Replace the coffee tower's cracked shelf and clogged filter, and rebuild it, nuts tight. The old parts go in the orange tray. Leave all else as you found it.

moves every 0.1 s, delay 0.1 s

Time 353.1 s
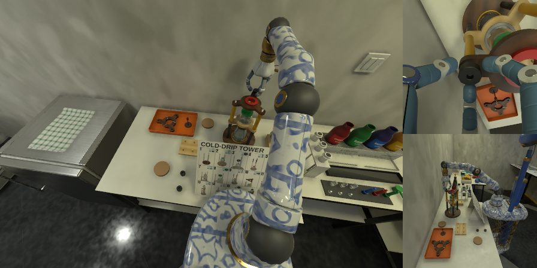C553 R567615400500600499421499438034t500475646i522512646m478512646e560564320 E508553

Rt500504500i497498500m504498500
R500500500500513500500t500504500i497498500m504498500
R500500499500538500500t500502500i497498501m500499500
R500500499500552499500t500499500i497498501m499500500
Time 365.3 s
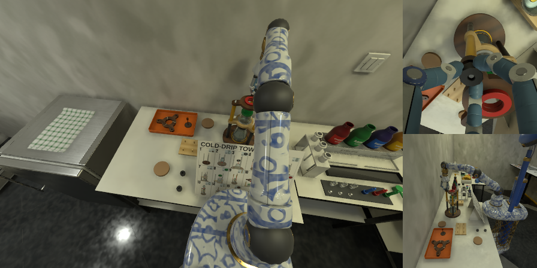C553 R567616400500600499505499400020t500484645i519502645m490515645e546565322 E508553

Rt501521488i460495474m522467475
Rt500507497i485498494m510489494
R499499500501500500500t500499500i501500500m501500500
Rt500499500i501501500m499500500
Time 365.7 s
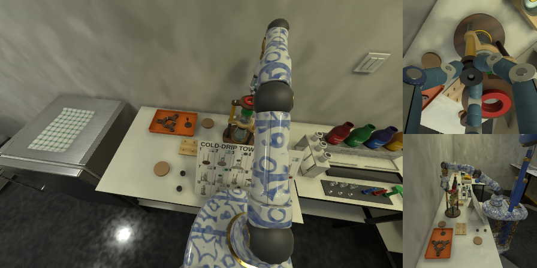C553 R567616400500600499505499400020t500483645i519502645m489515646e546565322 E508553

R500500500t500498500i500501500m498500500
Rt500498500i500502500m497500500
Rt500494500i503505500m492501500
Rt500493501i504507500m490501500
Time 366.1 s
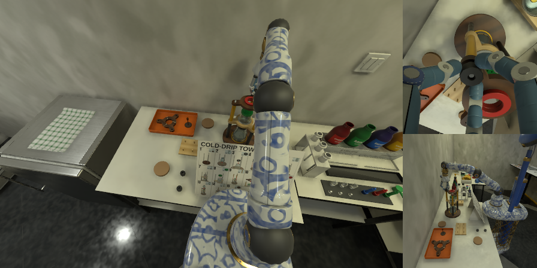C553 R567616400500600500505500400027t500480645i522503646m487517646e546564322 E508553

Rt500495501i502510501m490498501
R500499500i500507501m494497501
R500494500
R500488499500499500500t500499500i499501500m499498500
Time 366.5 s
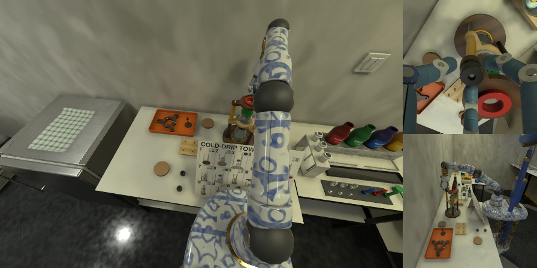C553 R567616400500600500505500400038t500474646i524513647m477515647e546564322 E508553

R498484497500496500500
R494482495500491500500
R485483488500482500500
R475486480500474500500
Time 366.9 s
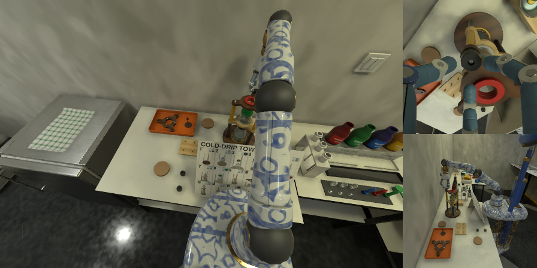C553 R566609398500600500514500401038t500473646i524513647m477514647e547564321 E508553

R465489472500467500500
R459492467500462500500
R457495465500460499500
R456497464500459499500
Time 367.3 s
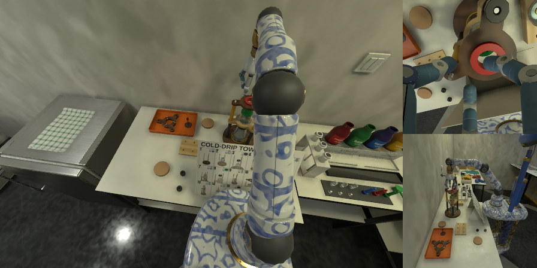C553 R551605387500600501560501420038t500473646i524513647m477514647e538550308 E508553

R456499464499459500500
R457501465499460500500
R458503466499460500500
R457504465499460500500
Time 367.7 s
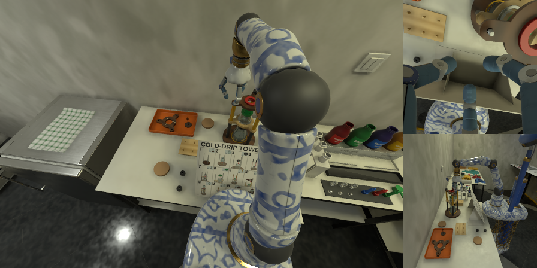C553 R535605374500600501592500461038t500473646i524513647m477514647e534539291 E508553

R458504465499460500500
R458506465500460501500
R457507466500460501500
R457509466499459500500
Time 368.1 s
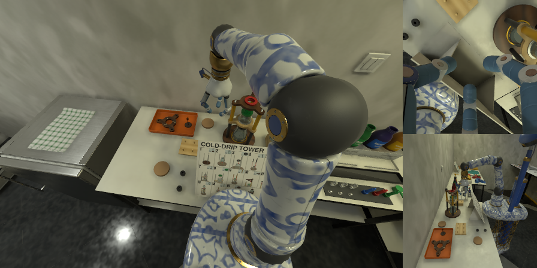C553 R514608357500600501597500526038t500473646i524513647m477514647e534534279 E508553

R458510466499460500500
R458512466499460500500
R459514466499460500500
R460517468499460501500
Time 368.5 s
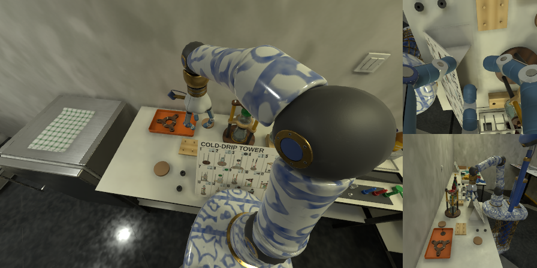C553 R496612343501600500565499576038t500473646i524513647m477514647e533532272 E508553

R461521469500460501500
R464525471500461501500
R472528477499466500500
R481530485499472500500
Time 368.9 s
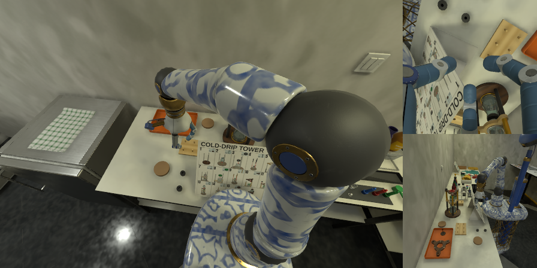C553 R480622330500600501513499599038t500473646i524513647m477514647e531532270 E508553

R489534492500480501500
R496539497500489501500
R500547500
R500553501500499500500
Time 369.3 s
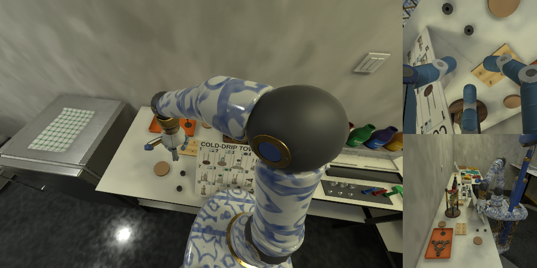C553 R476637327500600500488500599038t500473646i524513647m477514647e526534275 E508553

R500555500
R500554500
R500554501
R500554501
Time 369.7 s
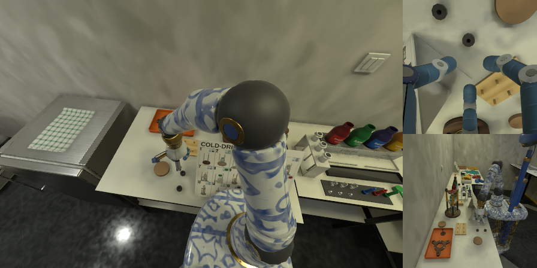C553 R476661327501600500487500599038t500473646i524513647m477514647e519539285 E508553

R500550501
R500544500
R500531500
R500519500
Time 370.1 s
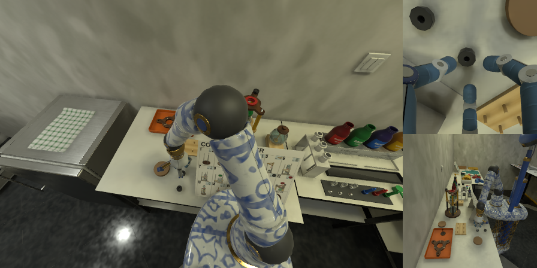C553 R476681327501600500488500599038t500473646i524513647m477514647e510549296 E508553

R501508500500500501500
hold
R500500500
hold
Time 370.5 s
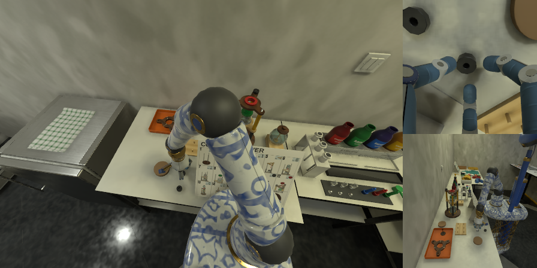C553 R476685327500600500488500599038t500473646i524513647m477514647e508552298 E508553

R500500499
R502504498
R502508496
R501512497
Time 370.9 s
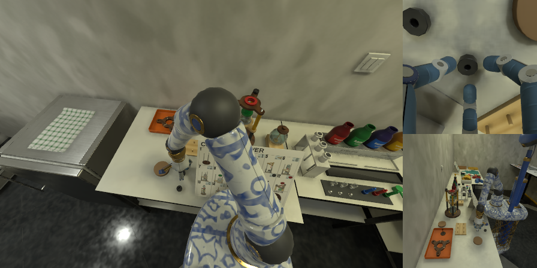C553 R476685326500600500488500599038t500473646i524513647m477514647e507552299 E508553

R500513499
R500508500
hold
R501500500
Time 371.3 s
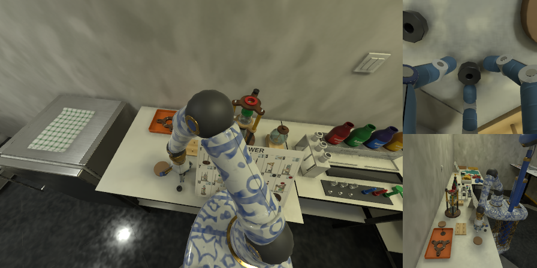C553 R477690326500600500488500599038t500473646i524513647m477514647e505555300 E508553

Rt500502500i498499500m503498500
Rt500504500i496498500m505497500
Ri496498500
Rt500504500i496498500m505497500
Rt500504500i496498500m505497500
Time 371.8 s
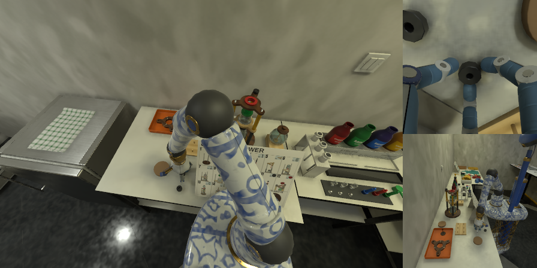C553 R477690326500600500488500599030t500477646i520511647m481511647e505555300 E508553

Rt500504500i496498500m505497500
Rt500502500i495498500m501500499
Rt500505498i492496497m508495496
Rt500511494i485491491m516491490
Rt500514493i482490489m520489489
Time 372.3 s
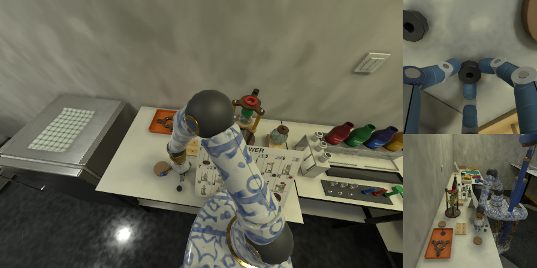C553 R477690326500600500488500599025t500479647i518510647m483510647e505555300 E508553

Rt500511495i486492492m516491491
hold
Ri487493493
Rm516491492
hold
R500499500
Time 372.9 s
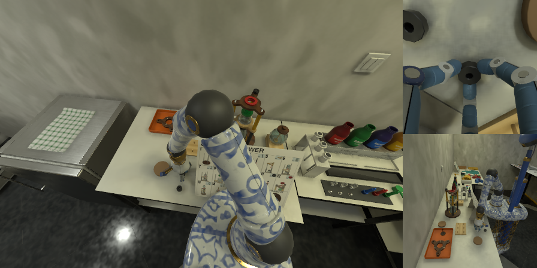C553 R477690326500600500488500599022t500480646i517509646m484509646e505555300 E508553

R500494500
R500487500
R500477500
R500468501
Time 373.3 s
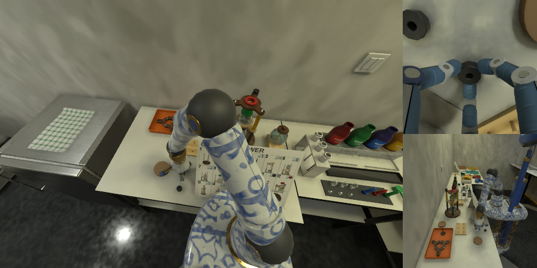C553 R477688326500600500488500599022t500480646i517509646m484509646e506553299 E508553

R501458503
R502452505t500512495i484493491m517490490
R502448507t500514494i482491490m519489489
R502447510500499499500t500515493i480490488m521487487
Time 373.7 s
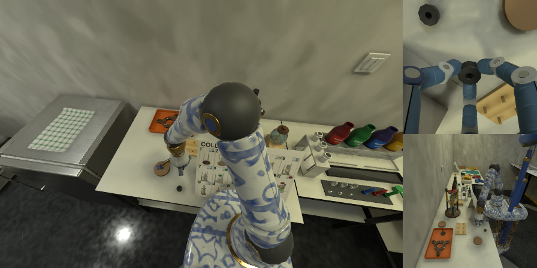C553 R477671327500600500488500599022t500480646i517509646m484509646e514544291 E508553

R503448514500494499500
R505449518500487500500
R507450521500476500500i481491489m522488487
R508452524500467499500
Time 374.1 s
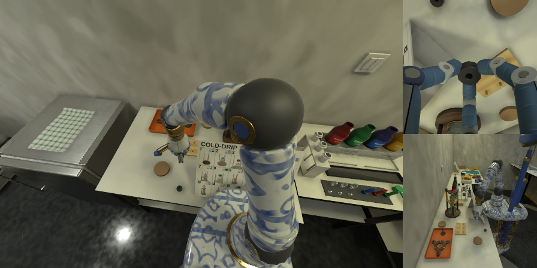C553 R478649333500600500479499598022t500480646i516509645m484509646e523538283 E508553

R510454527499463499500
R513457530499463499500
R516459532500463500500
R519462533500462500500
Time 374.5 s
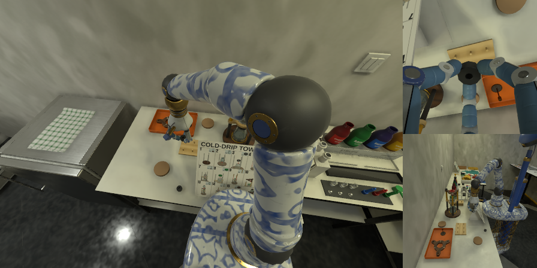C553 R482629343500600500435500576022t500481646i516509645m484509646e528536283 E508553

R523466535500462500500
R527470537500462499500
R531474536500462499500
R534477535500462500500
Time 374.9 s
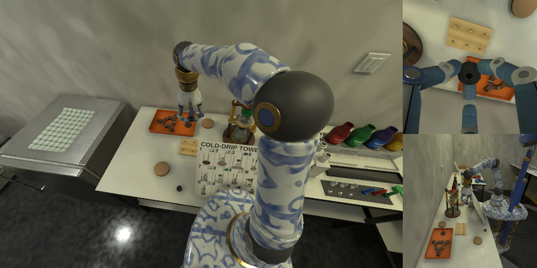C553 R492614358500600500405500531022t500481646i516509645m484509646e532538288 E508553

R539482534501463500500
R542486532501463500500
R544490528500463499500
R547494525500462499500
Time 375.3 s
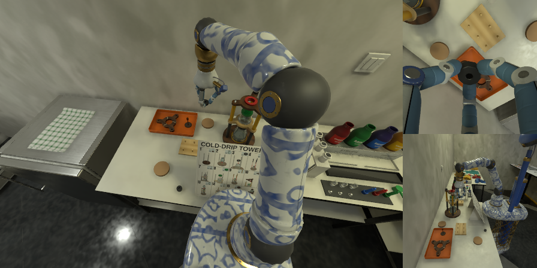C553 R507606372500600500403499477022t500481646i516509645m484509646e537541295 E508553

R550498521501462500500
R550502516501464500500
R547504511501467499500
R539507508500471499500
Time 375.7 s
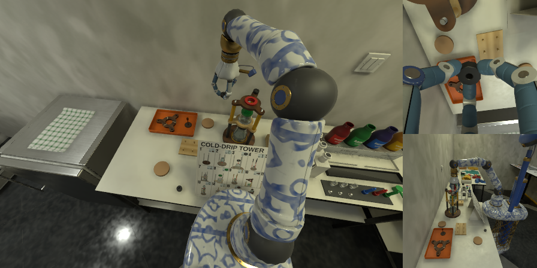C553 R526605380499600500425500434022t500481646i516509645m484509646e546544301 E508553

R527508504500479500500
R515507501500487500500
R506504500
hold
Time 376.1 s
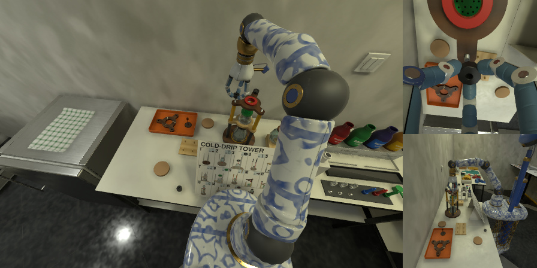C553 R540608383499600500455500411022t500481646i516509645m484509646e551545302 E508553

hold
hold
R500500499500499500500
R500501500500495500500
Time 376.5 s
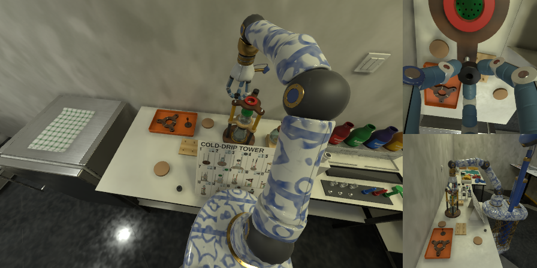C553 R541609383500600500456500410022t500481646i516509645m484509646e552545302 E508553

R499502502500491500500
R499503503500490500500
R500503502500490500500
R500504501
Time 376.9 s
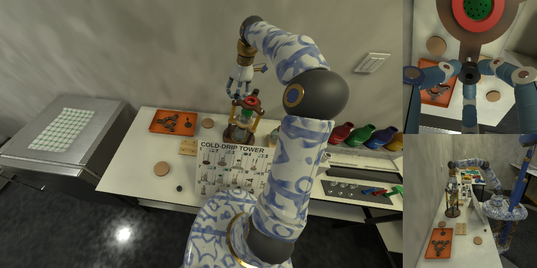C553 R541610384500600500467500406022t500481646i516509645m484509646e552546302 E508553

R500505500501497500500
R500504500
R500503500500500500500
R500503500
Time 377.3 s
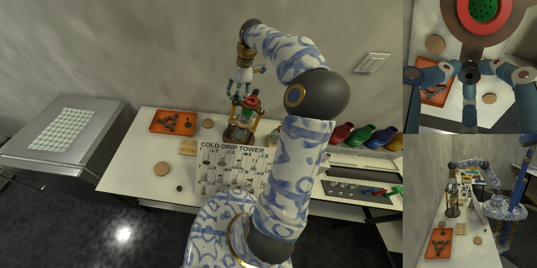C553 R541611384500600500471500404022t500481646i516509645m484509646e552546302 E508553

R500504500
R500505500
R500505500
R500504500t499516492i481491490
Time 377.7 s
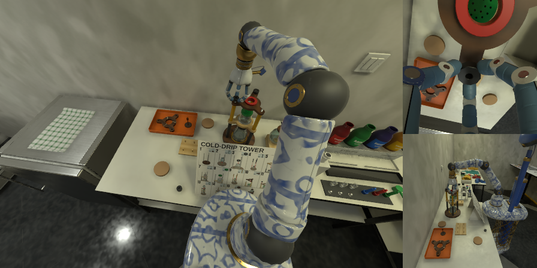C553 R541613384500600500471500404022t500481646i516509645m484509646e553546303 E508553

hold
R499501500
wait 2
R499501500500512500500
R499501500500533500500
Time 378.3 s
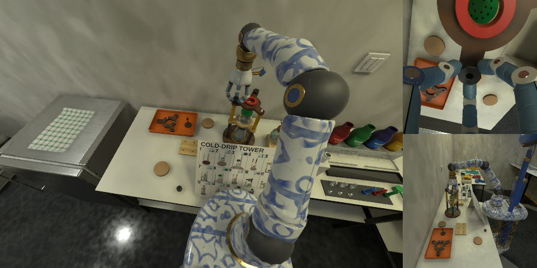C553 R541614384500600500471500404022t500481645i517509646m484509646e553546303 E508553

R499501500500549500500
R499501500500555500500
R500501500500556500500
R500501500500556500500
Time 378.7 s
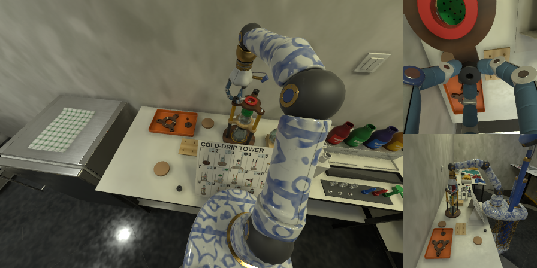C553 R541614384500600500428500430022t500481645i517509646m484509646e550546302 E508553

R500501500500556500500
R500501500500556501500
R500501500499556501500
R500501500499556500500
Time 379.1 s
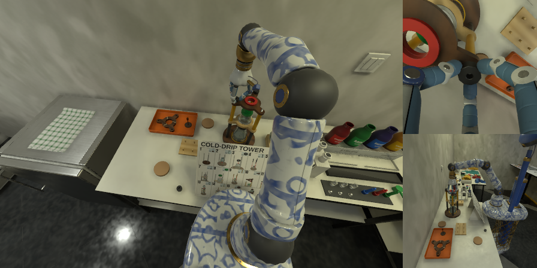C553 R541614384500600501401500513021t500481645i517509646m484509646e547545302 E508553

R500501500500556500500t499515493i480492490m521486487
R500501500500556500500
R501501500500556500500
R501501500499556500500
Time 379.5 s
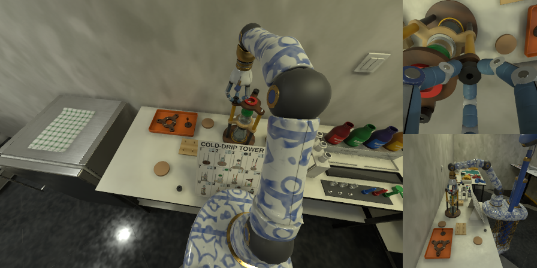C553 R541614384500600500441500581022t500481645i517509646m484509646e543545302 E508553

R500501499500556500500
R500501499500555500500
R500501499500556500500
R500501499500556501500e489501500
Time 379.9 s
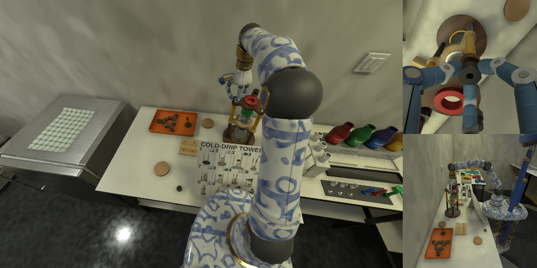C553 R541614384500600500518500598022t500481645i517509646m484510646e540545302 E508553

R500501499500556501500
R500501499499556500500
R500501499499556500500
R500501499500556500500
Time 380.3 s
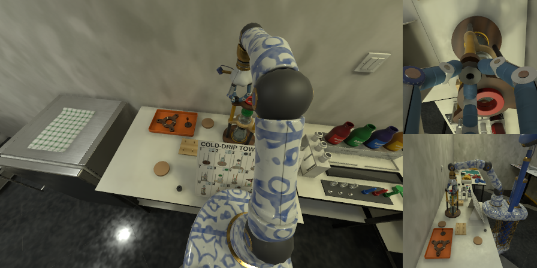C553 R541614384500600500583500555022t500481645i517509646m484510646e536545302 E508553

R500501499500555500500
R500502499499556500500t499514493i479492489m521485486
R500502499499556500500
R499502499500556500500
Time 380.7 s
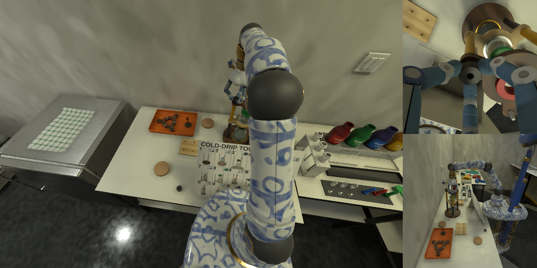C553 R541614384500600500598500478022t500481645i517509646m485510646e533546302 E508553

R499502499500556500500t499515493i479493489m520486487
R499502499499556500500
R499502500499543500500
R499501499500522500500
